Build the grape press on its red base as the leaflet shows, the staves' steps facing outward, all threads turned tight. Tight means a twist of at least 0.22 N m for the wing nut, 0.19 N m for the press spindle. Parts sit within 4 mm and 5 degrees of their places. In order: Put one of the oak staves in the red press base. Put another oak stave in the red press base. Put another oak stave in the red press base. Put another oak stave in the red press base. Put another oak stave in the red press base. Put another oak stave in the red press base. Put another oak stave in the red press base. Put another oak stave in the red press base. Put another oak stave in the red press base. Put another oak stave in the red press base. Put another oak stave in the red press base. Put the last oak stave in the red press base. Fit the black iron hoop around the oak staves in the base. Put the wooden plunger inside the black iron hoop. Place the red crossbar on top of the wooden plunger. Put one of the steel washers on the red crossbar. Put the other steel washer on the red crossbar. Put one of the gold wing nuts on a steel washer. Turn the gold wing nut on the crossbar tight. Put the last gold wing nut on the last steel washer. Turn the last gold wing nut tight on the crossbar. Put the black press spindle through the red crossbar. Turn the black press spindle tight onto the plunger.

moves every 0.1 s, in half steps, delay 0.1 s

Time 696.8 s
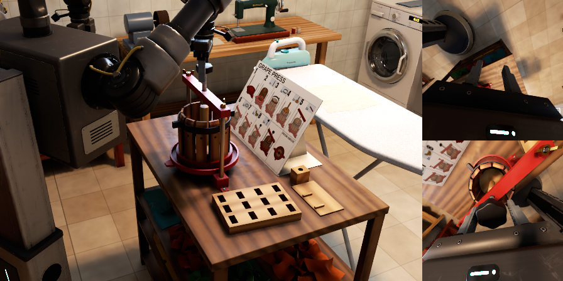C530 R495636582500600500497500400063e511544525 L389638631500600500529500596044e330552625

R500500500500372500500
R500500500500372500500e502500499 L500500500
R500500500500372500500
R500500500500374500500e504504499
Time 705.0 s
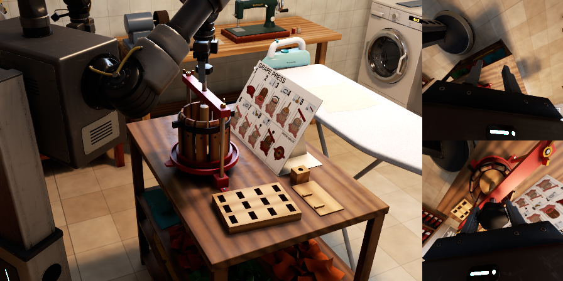C530 R495637583500600500523500597055e511544525 L389638631500600500529500596044e330552625

R499500496500626500500
R499500496501630502500
R498500494501628502500
R498500494501628502500e513518502
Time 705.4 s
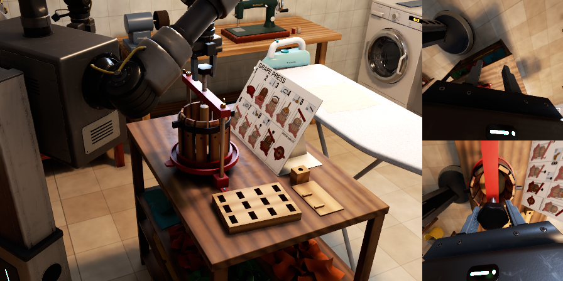C530 R495637583500600501589500545055e514548526 L389638631500600500529500596044e330552625

R496500493500628500500
R496500493501630502500e507510502
R494500494501628502500e504504499
R491500492501628502500e504506501
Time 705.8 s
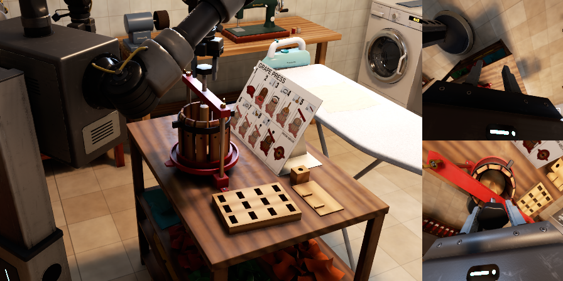C530 R496638583500600500591500459055e516552526 L390638631500600500529500596044e330552625

R491500492501630502500e502500499
R490500495501630502500e502502499
R490500495501628502500e504504499
R489500497503628501500e502502499
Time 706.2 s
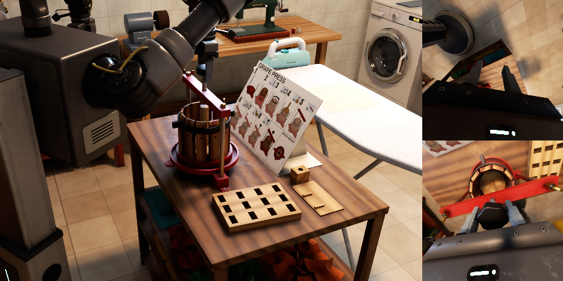C530 R496638583501600500524500403055e516552526 L390638631500600500529500596044e330552625

R489500497503626501500e504504499
R489500499503626501500e501500497
R489500499502628499500e502502499
R490500501502628499500e500498500
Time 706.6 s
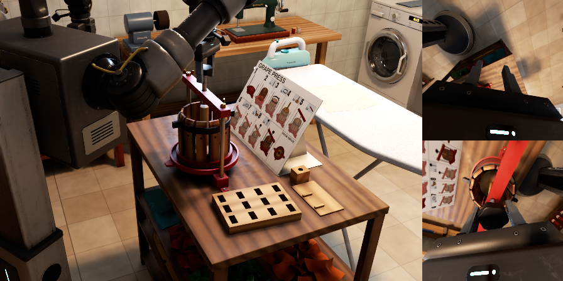C530 R496638582500600499439499421055e517552526 L390638631500600500529500596044e330552625

R490500503502628499500e498498501
R490500503502628499500e501504502
R493500504501630497500e503508503
R493500504501600497510e496496501
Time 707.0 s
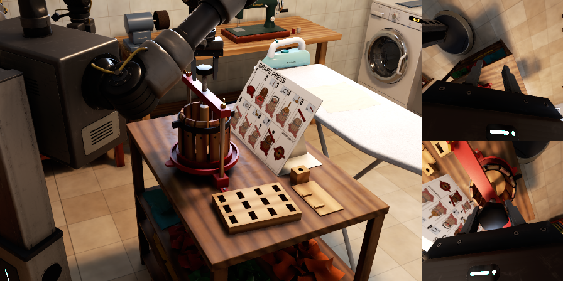C530 R495638582499600499400499498055e517552526 L389638631500600500529500596044e330552625

R495500504501554497508e492490501
R497500503501516497500
hold
R502498499500474500500
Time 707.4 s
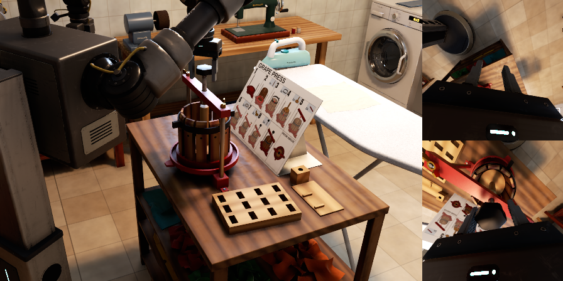C530 R494638582500600500405500532063e516552526 L389638631500600500529500596044e330552625

R502498499500426500500 L504498499
R502500499500388500500e489482497
R500500500500374500500
R500500500500372500500
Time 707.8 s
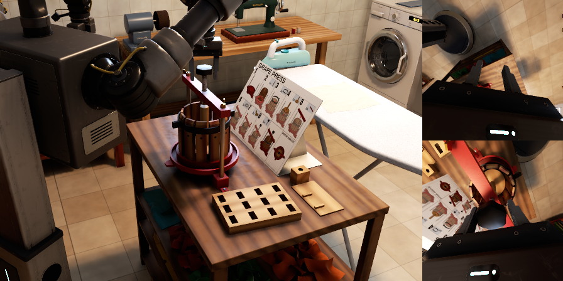C530 R495638582500600500402500478063e515550526 L389637631500600500529500596044e330552625

R498498501500372500500e482476497
R499500498499372498500
R500500500499372498500 L499500498
R500500500500370500500
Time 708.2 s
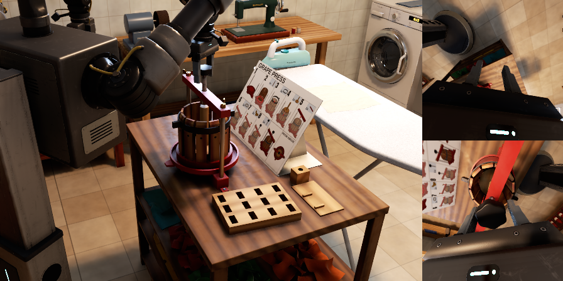C530 R495638582500600500456500410063e512546525 L389638631500600500529500596044e330552625

R500498500500372500500e495494497
R500500500500372500500e504504499
R500500500500370500500
R500500500500372500500e500500500
